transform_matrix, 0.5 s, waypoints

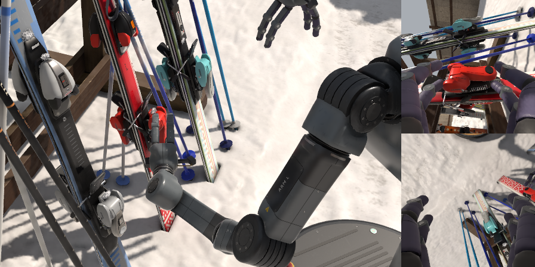R 631 -45 750, 0 0 -100, 0 100 0, 151, tips 22 -87 176, 22 87 176, -22 87 176, -22 -87 176. L 655 346 466, 90 -43 -5, -8 -5 -100, 100, tips 22 60 176, 22 -60 176, -22 -60 176, -22 60 176. Camera -576 971 1630, 65 -40 -64, -47 -88 8
right matrix: -1.000 0.000 -0.001 0.631 0.000 1.000 -0.001 -0.045 0.001 -0.001 -1.000 0.750; gripper: 0.151; thumb: 0.022 -0.087 0.176; index: 0.022 0.087 0.176; middle: -0.022 0.087 0.176; ring: -0.022 -0.087 0.176
left matrix: -0.429 -0.083 0.900 0.655 -0.900 -0.050 -0.434 0.346 0.081 -0.995 -0.053 0.466; gripper: 0.100; thumb: 0.022 0.060 0.176; index: 0.022 -0.060 0.176; middle: -0.022 -0.060 0.176; ring: -0.022 0.060 0.176

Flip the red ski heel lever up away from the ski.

left matrix: -0.428 -0.084 0.900 0.683 -0.900 -0.049 -0.433 0.333 0.081 -0.995 -0.055 0.465
